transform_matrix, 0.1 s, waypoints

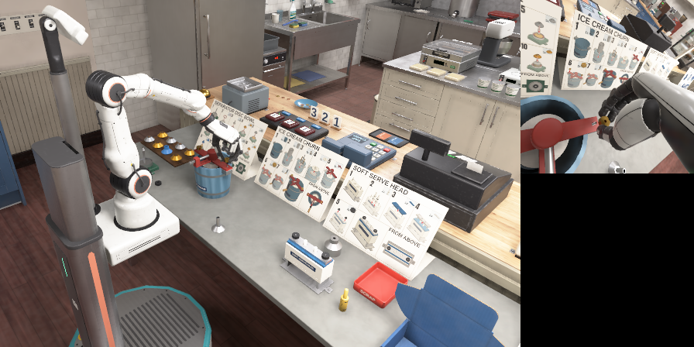R 502 -7 226, -3 0 -100, 76 -65 -2, 15, tips 21 49 176, 34 86 177, 9 86 177, -14 60 79, -31 60 72. Base. Camera -504 -1229 1133, 60 60 -53, 72 -69 4
matrix: 0.649 0.761 -0.026 0.502 0.761 -0.649 0.001 -0.007 -0.016 -0.020 -1.000 0.226; gripper: 0.015; thumb: 0.021 0.049 0.176; index: 0.034 0.086 0.177; middle: 0.009 0.086 0.177; ring: -0.014 0.060 0.079; little: -0.031 0.060 0.072
base: 0.000 0.000 0.000

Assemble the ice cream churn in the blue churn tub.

matrix: 0.649 0.761 -0.004 0.505 0.761 -0.649 -0.004 -0.006 -0.006 -0.001 -1.000 0.224; gripper: 0.000; thumb: 0.023 0.077 0.166; index: 0.031 0.071 0.172; middle: 0.008 0.071 0.170; ring: -0.015 0.060 0.080; little: -0.030 0.059 0.073
